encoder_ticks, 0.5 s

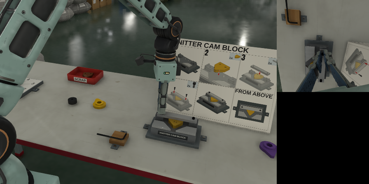R joints 25 34 -9 91 5 55 -139, 486 -282 85, 0 -1 -100, 97 24 -1, 9. Torso joints 287. Base. Camera -229 -340 530, 86 17 -48, 21 -98 3
2335,2440,1950,3087,2108,2669,463,9,287,0,0,2048

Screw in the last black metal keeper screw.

2217,2465,1783,3079,2225,2689,1067,24,287,0,0,2048
